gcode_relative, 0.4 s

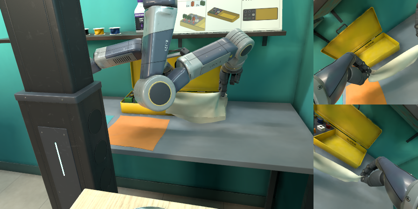R 302 -380 167, 5 8 -100, 100 2 5, 0, tips 16 38 126, 24 51 126, 9 50 127, -10 43 56, -22 42 51. L 298 -175 167, 5 -7 -100, -100 -1 -5, 0, tips 15 -41 122, 25 -47 125, 5 -43 123, -10 -43 56, -22 -42 51. Base. Camera -551 -370 480, 88 27 -39, 26 -96 -6

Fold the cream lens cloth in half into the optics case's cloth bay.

T1 G91 G1 X32.8 Y13.3 Z11.9 A-0.1 B-0.6 C-0.1 S0.0
T2 G91 G1 X32.4 Y14.6 Z12.3 A-0.3 B-0.9 C0.0 S0.0
T2 M100 (middle) -0.9 0.8 -0.1
